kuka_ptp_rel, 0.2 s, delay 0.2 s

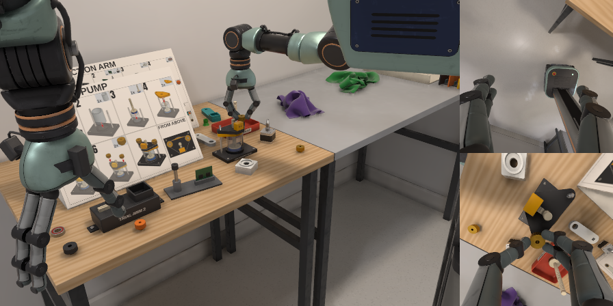R joints 26 26 65 23 -93 -23, 533 -445 117, 0 0 -100, 97 22 0, 17, tips 0 -17 145, 12 16 146, -12 16 147. L joints -40 133 126 -85 34 -41, 376 356 265, 0 0 -100, 0 -100 0, 126, tips 0 75 145, 12 -74 147, -12 -74 147. Torso joints 862. Base. Camera 4 639 586, 42 -79 -45, -89 -45 -5

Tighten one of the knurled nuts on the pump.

R: PTP_REL {A1 0.03, A2 -0.14, A3 0.02, A4 -0.13, A5 -0.02, A6 23.37}
R: GRIP(1.9)
